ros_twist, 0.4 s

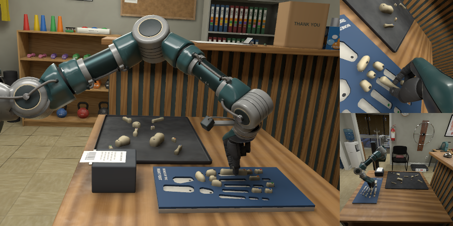R 6 -695 53, 0 -16 -99, 100 0 0, 0, tips 15 37 125, 16 58 126, 6 44 67, -10 41 60, -21 41 54. Base. Camera -770 -388 413, 96 -15 -26, -14 -99 6

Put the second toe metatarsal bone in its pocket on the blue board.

twist: {linear: {x: 0.004, y: -0.003, z: -0.001}, angular: {x: 0.00, y: 0.00, z: 0.00}}
gripper: {position: 0.000}
thumb: {thumb_x: 0.000, thumb_y: 0.000, thumb_z: 0.000}
index: {index_x: 0.000, index_y: 0.000, index_z: 0.000}
middle: {middle_x: 0.000, middle_y: 0.000, middle_z: 0.000}
ring: {ring_x: 0.000, ring_y: 0.000, ring_z: 0.000}
little: {little_x: 0.000, little_y: 0.000, little_z: 0.000}
cmd_vel: {linear: {x: 0.000, y: 0.000}, angular: {z: 0.000}}
